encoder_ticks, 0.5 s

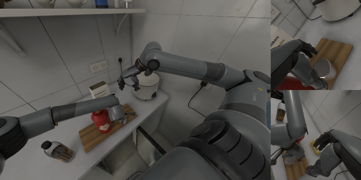R joints 19 91 -2 136 99 -63 7, 465 -208 354, 0 1 -100, 68 73 1, 60, tips 17 8 123, 27 85 125, 6 85 124, -16 85 121. L joints 82 20 -90 86 -135 60 -100, 487 -145 92, 0 1 -100, -94 33 1, 83, tips 17 3 124, 28 -96 125, 6 -96 125, -17 -97 121. Torso joints 748. Base. Camera 121 -44 679, 64 -38 -67, -51 -86 0
2266,3079,2022,3597,3172,1334,2123,60,17,8,123,27,85,125,6,85,124,-16,85,121,2977,2277,1022,3031,516,2733,909,83,17,3,124,28,-96,125,6,-96,125,-17,-97,121,748,0,0,2048

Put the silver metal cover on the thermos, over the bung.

2132,3096,2180,3581,3220,1311,2093,60,17,8,123,27,86,125,6,85,124,-16,85,121,2977,2278,1022,3034,515,2735,912,83,17,3,124,28,-96,125,6,-96,125,-17,-96,121,748,0,0,2048
